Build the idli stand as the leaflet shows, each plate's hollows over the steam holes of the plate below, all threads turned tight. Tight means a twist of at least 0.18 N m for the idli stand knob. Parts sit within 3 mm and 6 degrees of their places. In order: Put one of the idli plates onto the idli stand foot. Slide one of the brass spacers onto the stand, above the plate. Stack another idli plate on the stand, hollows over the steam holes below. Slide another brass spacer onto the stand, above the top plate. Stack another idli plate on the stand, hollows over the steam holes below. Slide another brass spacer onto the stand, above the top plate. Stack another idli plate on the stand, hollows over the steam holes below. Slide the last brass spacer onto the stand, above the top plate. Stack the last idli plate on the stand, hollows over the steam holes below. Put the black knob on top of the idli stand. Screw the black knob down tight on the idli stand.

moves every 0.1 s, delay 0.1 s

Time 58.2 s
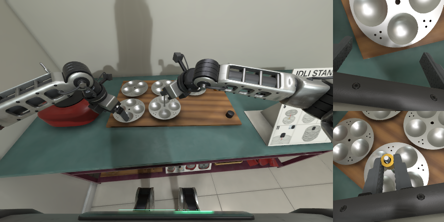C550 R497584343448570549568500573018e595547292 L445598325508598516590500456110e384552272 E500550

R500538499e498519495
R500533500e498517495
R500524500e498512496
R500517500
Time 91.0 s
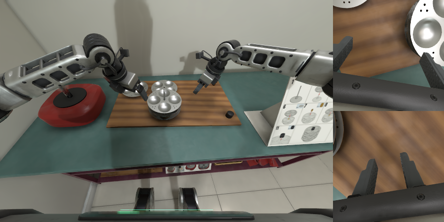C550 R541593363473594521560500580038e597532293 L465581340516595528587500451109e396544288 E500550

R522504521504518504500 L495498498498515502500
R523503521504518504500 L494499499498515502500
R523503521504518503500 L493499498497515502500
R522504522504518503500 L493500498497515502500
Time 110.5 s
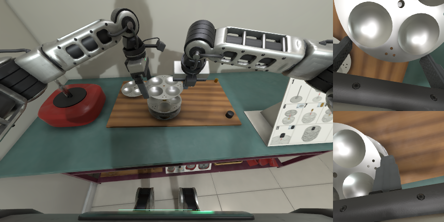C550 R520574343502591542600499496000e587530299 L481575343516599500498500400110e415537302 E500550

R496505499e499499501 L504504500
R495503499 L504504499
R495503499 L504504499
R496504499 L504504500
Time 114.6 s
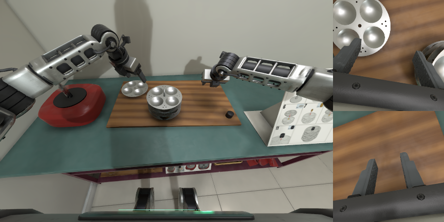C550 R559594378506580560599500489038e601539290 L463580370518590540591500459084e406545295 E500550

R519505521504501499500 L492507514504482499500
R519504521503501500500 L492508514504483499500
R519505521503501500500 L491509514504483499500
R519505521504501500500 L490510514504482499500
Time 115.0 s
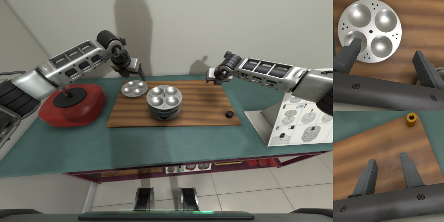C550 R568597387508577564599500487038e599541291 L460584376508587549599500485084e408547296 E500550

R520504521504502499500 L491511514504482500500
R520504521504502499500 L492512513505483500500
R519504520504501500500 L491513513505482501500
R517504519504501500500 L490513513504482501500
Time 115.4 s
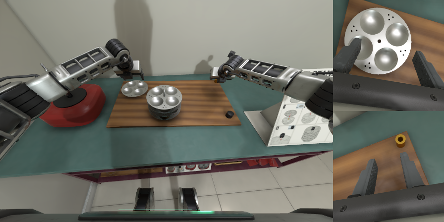C550 R576598396510573568599500485038e596543293 L456589382494583555599500512084e412549298 E500550

R515503517503501499500 L491512513504483501500
R512503514502501499500 L491512511504484501500
R510502510502501500500 L493510508503487501500
R507501507 L495507506502491501500
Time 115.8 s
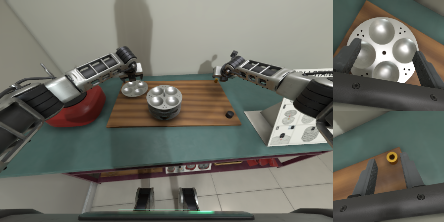C550 R582600402511570570599500484038e591545295 L452594387479580556594500535084e418551300 E500550

hold
R500500501
hold
hold
R500510504
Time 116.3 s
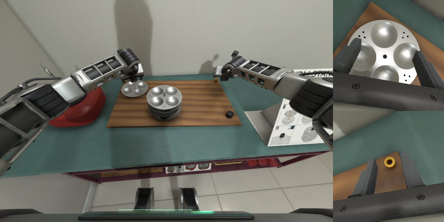C550 R583600403511570571599500484038e590545295 L452595388477580556593500538084e420552300 E500550

R500519507501500500500
R500522506
R501518504
R500510502
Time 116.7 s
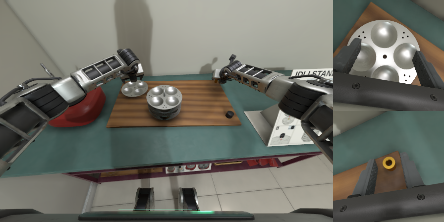C550 R583607405511569571599500484038e584550297 L452595388477580556593500538084e420552300 E500550

hold
R500500500
hold
R500500499500500500462
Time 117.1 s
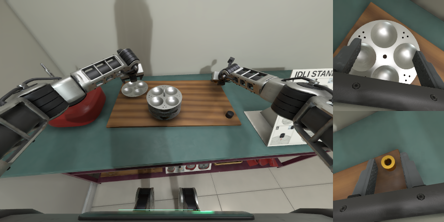C550 R583609406511569571599500484038e583550298 L452595388477580556593500538084e420552300 E500550

hold
R501500500
hold
R500498500
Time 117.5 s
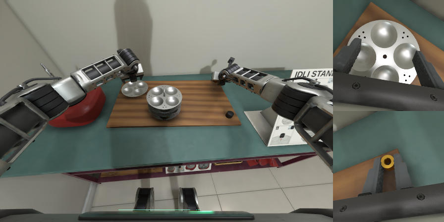C550 R583609406511569571599500484018e583550298 L452595388477580556593500538084e420552300 E500550

R498487499
R495475496500499500500
R483472486500494500500 L500500500
R470477475500489500500e533483487
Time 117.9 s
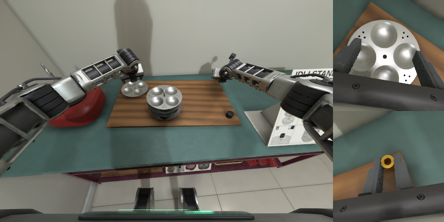C550 R580601403509569572599500487018e591546295 L452595388477580556593500538084e420552300 E500550

R462482469500487500500e530485485
R460485467499486500500e524491485
R460486467499485500500e519493487
R459485467500485500500
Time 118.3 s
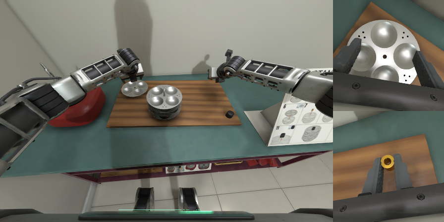C550 R563593389495569572600500508018e601541289 L452595388477580556593500538084e420552300 E500550

R459485467500485500500
R459485467500486500500
R459486466500486500500
R460485466500486500500
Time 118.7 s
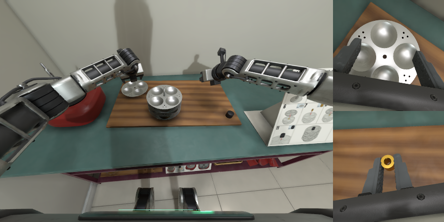C550 R545587375480569569596499528018e606539285 L452595388477580556593500538084e420552300 E500550

R460485467499485500500e502492499
R460485467499485500500e499491502
R460486466500486500500e498492503
R460486466500486501500
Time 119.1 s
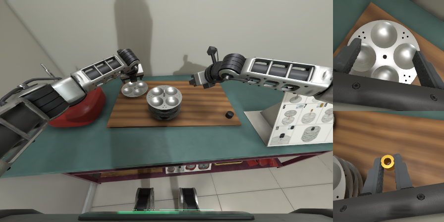C550 R528580361466569563588499548018e606535285 L452595388477580556593500538084e420552300 E500550

R460485466500486501500
R461485466500486500500
R462486467500486500500
R465487469499487500500e490493509
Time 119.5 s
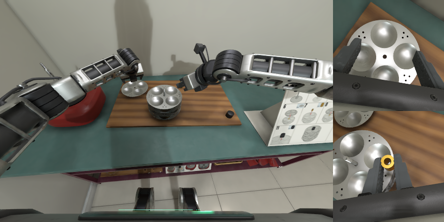C550 R511574346453569555576500565018e603533288 L452595388477580556593500538084e420552300 E500550

R472490475500490500500e491492508
R480493483500493500500
R490496492
hold
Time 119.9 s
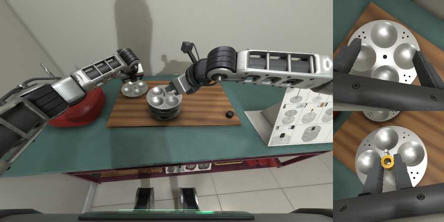C550 R502571338448569550568499573018e600531291 L452595388477580556593500538084e420552300 E500550

hold
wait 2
R496501504
R492501508
R489501510500499500500
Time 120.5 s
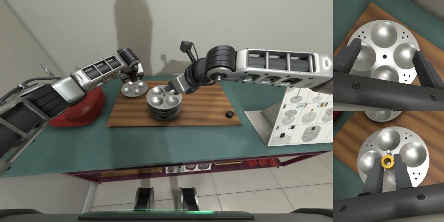C550 R501571339448569549568500573018e598531292 L452595388477580556593500538084e420552300 E500550

R490500510
R494500508
R497501504
R499502501
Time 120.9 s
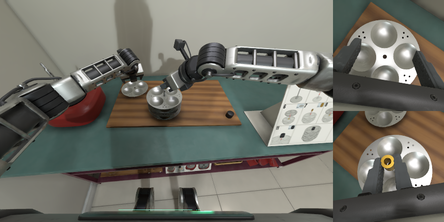C550 R497571343447570549568500574018e595532294 L452595388477580556593500538084e420552300 E500550

R499503500
R500504500
R500505500
R500506500
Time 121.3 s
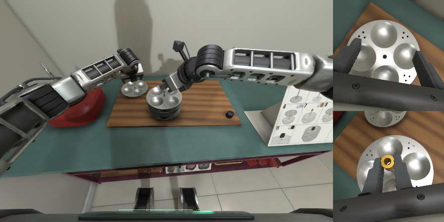C550 R497573343447569549568500574018e595533295 L452595388477580556593500538084e420552300 E500550

R500506500
hold
hold
hold
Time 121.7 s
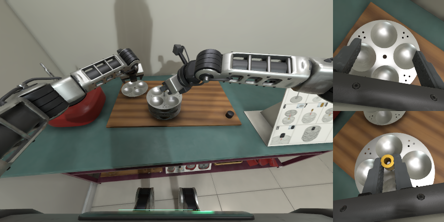C550 R497575343447569549568500573018e595534295 L452595388477580556593500538084e420552300 E500550

R500510500
R500520500
R500521500
R500515500
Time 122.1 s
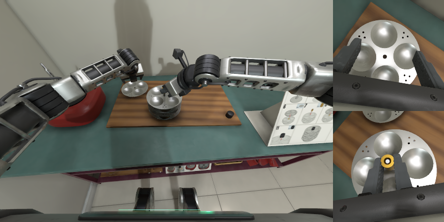C550 R497580343447569549568500573018e595537294 L452595388477580556593500538084e420552300 E500550

R500508500
hold
hold
R500501500500500500518 L500501501
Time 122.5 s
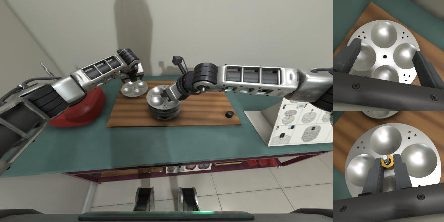C550 R497583343447569549568500574018e595539294 L452595388477580556593500538084e420552300 E500550

R501499499 L500502501500499500500
R509492493499501499500e508491496 L501504501
R518484488498502498540e515483492 L500504500
R528486490495505495540 L500504499
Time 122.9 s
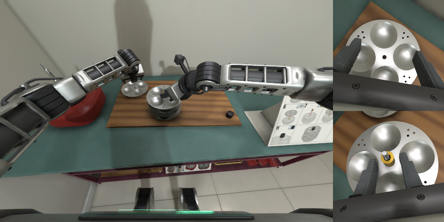C550 R501579341449571549569500572066e598535292 L452596388477580556592500539084e421552300 E500550

R535493494491508492540 L500504500
R536499498489509490534 L500505500
R534503499489509489500 L500504500
R533505500488509490500 L500504500
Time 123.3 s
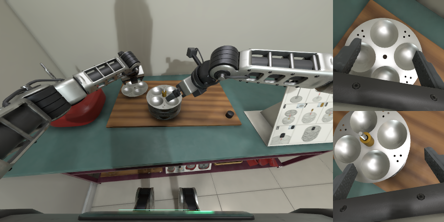C550 R516578339465583543577500563110e602529289 L452598388477580556592500539084e421553300 E500550

R532505501487510491500 L500504500
R532504501487510491500 L501504500
R532504500487510491500 L500503500
R532504499488509492500e500491499 L500502500
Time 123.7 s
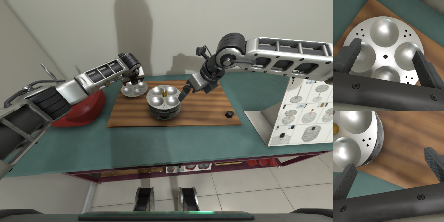C550 R530580339482594530586500551110e603527288 L452599388477580556592500539084e421553300 E500550

R530503499488509493500 L500502500
R524502500490507494500 L500502500
R516502500493505496500 L500502500
R507501499
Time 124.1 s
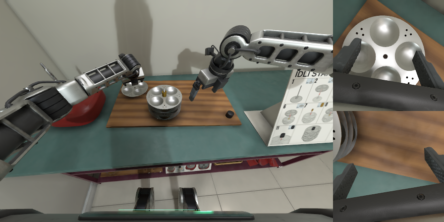C550 R540581338492598517591500542110e604524288 L452600388477580556592500539084e421554300 E500550

hold
R500500500
hold
L500502500
L500511500
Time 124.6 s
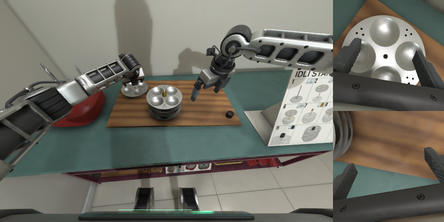C550 R541581338493598516591500541110e604524288 L452600388477580556592500539084e421554300 E500550

L500520499
L499518495
L498511490
L496505484
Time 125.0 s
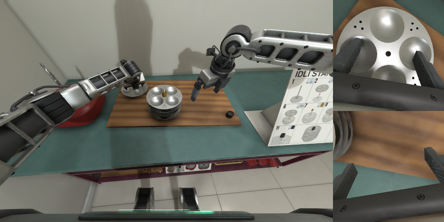C550 R541581338493598516591500541110e604524288 L451607386477580556592500539084e420557298 E500550

L495502481
L495504478
L496506476498500500500
L496506471
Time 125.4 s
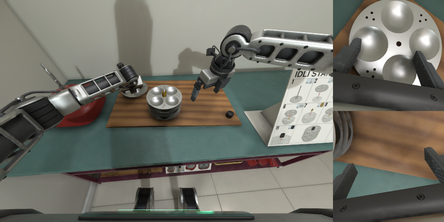C550 R541581338493598516591500541110e604524288 L450606378477579557592499539084e412558294 E500550

L497506466
L500506462
L502506460
L502506459e483501487
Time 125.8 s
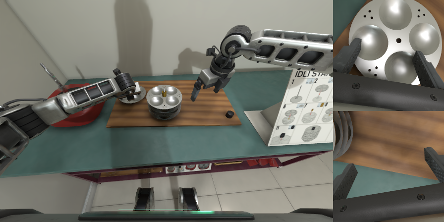C550 R541581338493598516591500541110e604524288 L449606363477579557592499539084e404560289 E500550

L500506459
L498506459
L497506459
L498506464
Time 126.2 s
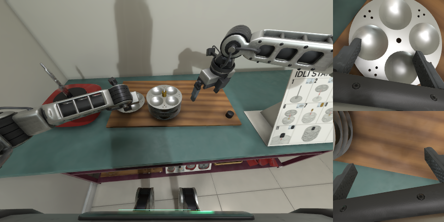C550 R541581338493598516591500541110e604524288 L449606347477579557592499538084e397561283 E500550

L500506472
L500506483
hold
L499506496
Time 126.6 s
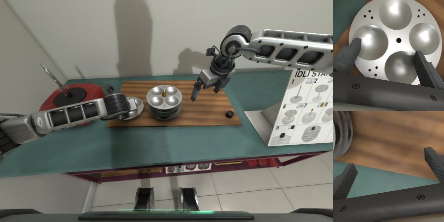C550 R541581338493598516591500541110e604524288 L449606340477579557592499539084e395561280 E500550

hold
R498499500 L499504496
R490497499 L499494498497503500500
R480493498 L499483502496506499460
R469490497 L499481509497511498460
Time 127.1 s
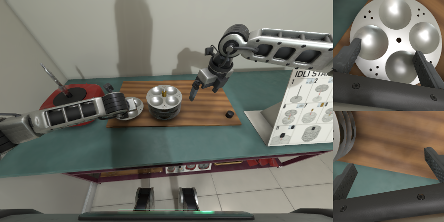C550 R536580338493598516591500541110e601524290 L449603340480580556594500534083e394559280 E500550

R463488496501500501500 L499488512496516499460
R460489495502500501500 L498493513495518499460
R459489494 L499495513495518499460
R458491495501500501500 L499496513495519499487
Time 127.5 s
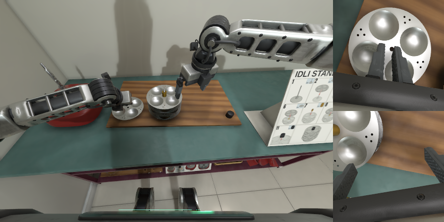C550 R520575336492598518591500541110e590521297 L448599345495584553600500510000e389554278 E500550

R458493495501500501500 L498496512496519500500
R458495495502500501500 L498496512496518500500
R458496494 L498497512495518501500
R458497495501500501500 L499498512495519501500
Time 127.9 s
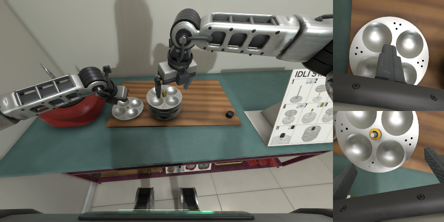C550 R501572334491598520591500541110e576519303 L447598351508588547598500482000e388550278 E500550

R458499495502500501500e464494507 L499499512496519501500
R458500495 L498500511496518501500
R458500495 L497500511496518502500
R458500495501500501500 L497502511496519503500
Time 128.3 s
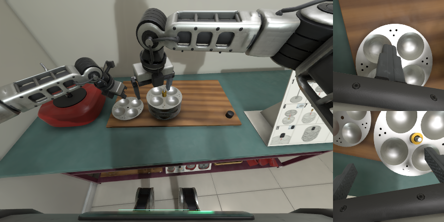C550 R483572332491597522591500541110e559518306 L447598356518591537590500456000e389548281 E500550

R458502494502500501500 L497503512496519503500
R459507494502500501500 L497503511496518503500
R462514495502500501500 L497503511496518503500
R469523497 L496504511497519503500
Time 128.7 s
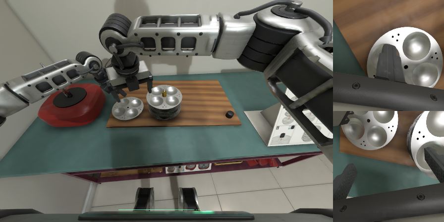C550 R465575330490596524591499541110e542520305 L446599361523594526574500433000e394548286 E500550

R476531498 L496505511497519503500
R485538498 L496505512497518504500
R493540499 L497505512498518504500
R499539500 L496506511498518504500
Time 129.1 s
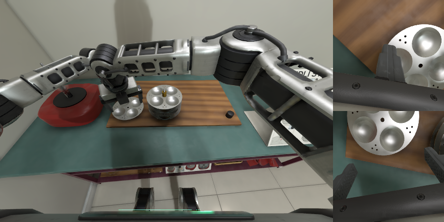C550 R458590329490596525591499541110e534528304 L444601366524596515553500415000e401547292 E500550

R500535500 L496506510498517505500
R500527500 L497504509499514504500
R500518500 L498503506500510502500
R500509500 L498501503500505501500
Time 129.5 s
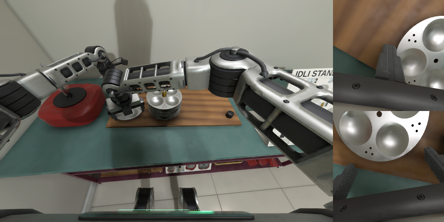C550 R458602329489596525591499541110e533534303 L443603369522597508535500406000e408546296 E500550

hold
hold
hold
R500505500500500501500 L500505499
R500509500 L500510498
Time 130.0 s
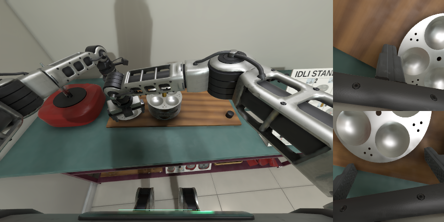C550 R458603329489596525591500541110e534535303 L443603370522597508533500406000e408546297 E500550

R500513500 L500514498
R499513501 L500514499
R499511502 L501512498
R499507503 L501507497
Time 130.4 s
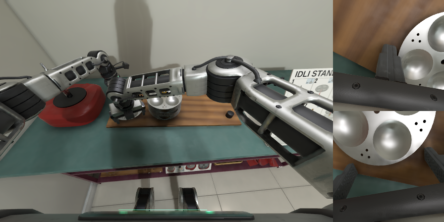C550 R458609329488596525591500541110e533538303 L443609369522597508533500406000e409549296 E500550

R498503504 L501503496
R497501505 L501501495
R498500505 L502500494
R498500504 L502500495
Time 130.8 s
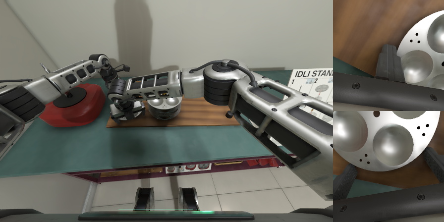C550 R457610331489596525591500541110e532539302 L443610367522597508533500406000e407550295 E500550

hold
L502501497
hold
hold
R500486504 L502488497
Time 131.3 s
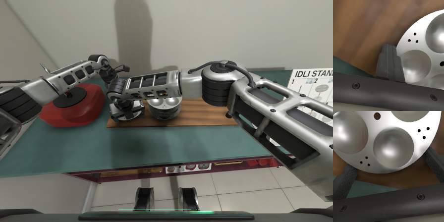C550 R457610331489596524591500541110e531539302 L443610367521597509534501406000e406550294 E500550

R500472504 L502473497
R500459504 L503460497
R500453504 L503454497
R501450504502499501500 L502451497498500500500
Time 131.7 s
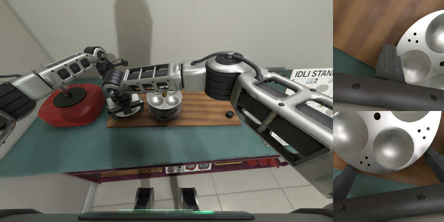C550 R457598331489596524591500541110e533531303 L443597366521597509534501406000e404543295 E500550

R503450504 L504452497498499500500
R511454504501496500500 L508456496499496499500
R519459505501492500500 L512461494499493499500
R529468506501487501500 L517469492499489500500
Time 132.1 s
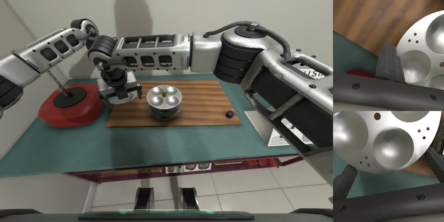C550 R460578331488596524589500546110e539521304 L445578366521597510539501408000e404536296 E500550

R536477506501485501500 L521478491499486500500
R539487507501484500500 L524487490499484499500
R539493507501483500500 L525493488499483499500
R539496507501483500500 L525497487499483499500e503495503
